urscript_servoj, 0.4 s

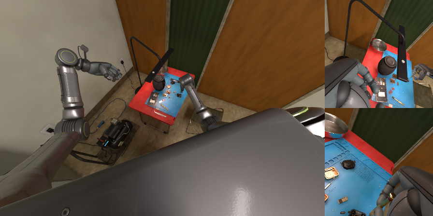R joints 18 14 92 -11 -83 47, 652 -402 76, 0 2 -100, 73 -68 -2, 0, tips 21 43 128, 22 64 130, 8 54 74, -12 52 66, -26 50 60. L joints 45 10 84 58 -103 35, 662 51 341, -54 -60 -59, -84 38 38, 10, tips 21 -36 128, 21 -76 130, 7 -52 88, -12 -48 79, -25 -47 71. Torso joints 531. Camera 120 -24 804, 49 -17 -85, -33 -94 0
servoj([0.3065, 0.2531, 1.5985, -0.1879, -1.4452, 0.8129]) # right
rq_move(255) # right
set_thumb([0.021, 0.043, 0.128]) # right
set_index([0.022, 0.064, 0.130]) # right
set_middle([0.008, 0.054, 0.074]) # right
set_ring([-0.012, 0.052, 0.066]) # right
set_little([-0.026, 0.050, 0.060]) # right
servoj([0.7783, 0.1773, 1.4739, 1.0144, -1.7924, 0.6173]) # left
rq_move(232) # left
set_thumb([0.021, -0.036, 0.128]) # left
set_index([0.021, -0.076, 0.130]) # left
set_middle([0.007, -0.052, 0.088]) # left
set_ring([-0.012, -0.048, 0.079]) # left
set_little([-0.025, -0.047, 0.071]) # left
set_torso([0.531])

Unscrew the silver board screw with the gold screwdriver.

servoj([0.5150, 0.1738, 1.2906, -0.4706, -1.8582, 1.5970]) # right
set_thumb([0.022, 0.053, 0.123]) # right
set_index([0.024, 0.054, 0.124]) # right
set_middle([0.008, 0.053, 0.075]) # right
set_ring([-0.012, 0.051, 0.067]) # right
servoj([0.7777, 0.1776, 1.4750, 1.0151, -1.7923, 0.6179]) # left
set_index([0.021, -0.076, 0.129]) # left
set_ring([-0.012, -0.048, 0.078]) # left
